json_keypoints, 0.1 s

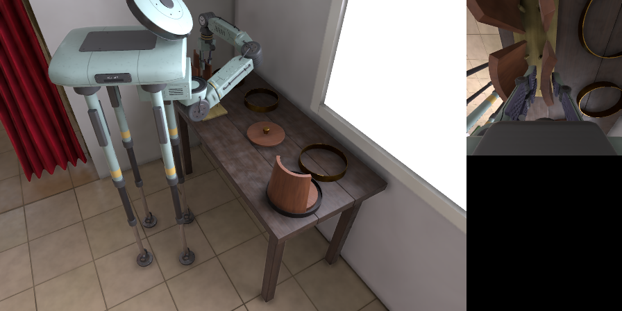R 287 490 207, -9 -4 -100, 91 41 -10, 28. Base. Camera 293 -1200 1103, 7 72 -69, 100 -8 1
{"arm": {"points": [297.8, 495.0, 326.2, 265.3, 480.0, 209.1, 308.9, 499.6, 204.4]}, "base": [0.0, 0.0, 0.000]}

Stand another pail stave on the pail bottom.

{"arm": {"points": [297.8, 495.0, 326.2, 278.0, 485.7, 207.8, 296.2, 493.9, 205.8]}}
